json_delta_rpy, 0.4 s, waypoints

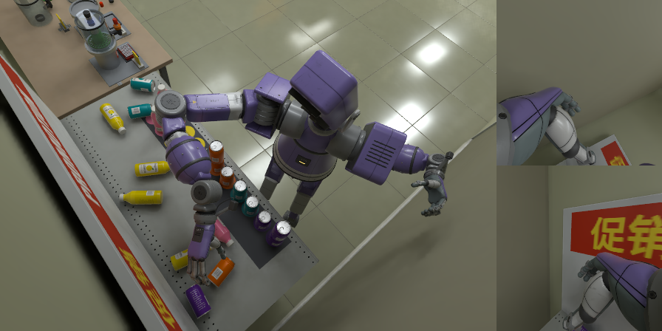R 541 -114 306, 34 54 -77, 93 -11 34, 77, tips 15 1 125, 21 93 125, 4 93 126, -12 93 122. L 44 407 305, 66 -70 27, -72 -69 -3, 77, tips 15 -1 125, 21 -93 125, 4 -92 125, -13 -93 121. Base. Camera 614 -43 1214, -41 -12 -90, -42 90 7

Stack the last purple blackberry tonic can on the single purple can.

{"right": {"position": {"x": 13.3, "y": -4.9, "z": -50.0}, "rotation": {"roll": -7.2, "pitch": -2.9, "yaw": -4.6}, "grip": 0.72, "thumb": {"thumb_x": 0.0, "thumb_y": 4.3, "thumb_z": 0.0}, "index": {"index_x": 0.0, "index_y": -5.0, "index_z": 0.0}, "middle": {"middle_x": 0.0, "middle_y": -4.0, "middle_z": 0.0}, "ring": {"ring_x": 0.0, "ring_y": -4.0, "ring_z": 0.0}}, "left": {"position": {"x": 0.3, "y": 0.6, "z": -0.9}, "thumb": {"thumb_x": 0.1, "thumb_y": -0.8, "thumb_z": 0.0}, "index": {"index_x": 0.2, "index_y": -0.4, "index_z": 0.0}, "middle": {"middle_x": 0.2, "middle_y": 0.6, "middle_z": 0.0}, "ring": {"ring_x": 0.0, "ring_y": 0.7, "ring_z": 0.0}}, "base": {"forward": 0.0, "left": -0.1, "turn_left": 0.0}}
